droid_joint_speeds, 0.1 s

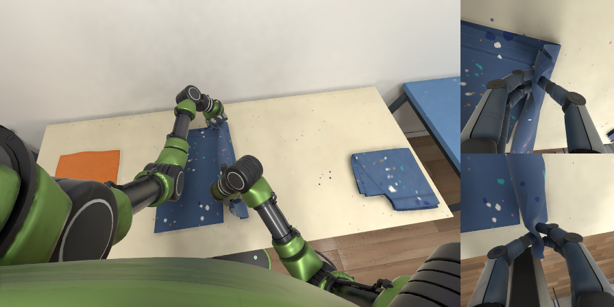R joints -48 -6 122 27 -100 126, 288 49 987, 6 -16 -98, 34 -92 17, 0, tips 0 -6 143, 12 6 147, -12 13 142. L joints 6 22 68 46 -74 106, 640 183 894, 5 -13 -99, 47 -87 14, 0, tips 0 8 145, 12 -10 146, -12 -8 146. Torso joints 738. Base. Head 12 63. Camera 95 15 1724, 44 9 -89, 20 -98 0

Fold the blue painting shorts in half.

[0.02, 0.02, -0.02, 0.01, 0.00, -0.01, 1.00, 0.000, 0.000, 0.000, 0.000, 0.000, 0.000, 0.000, 0.000, 0.000, 0.00, 0.02, -0.05, 0.00, 0.01, -0.01, 1.00, 0.000, 0.000, 0.000, 0.000, 0.000, 0.000, 0.000, 0.000, 0.000, 0.000, -0.082, 0.240, 0.01, 0.00, 0.00]
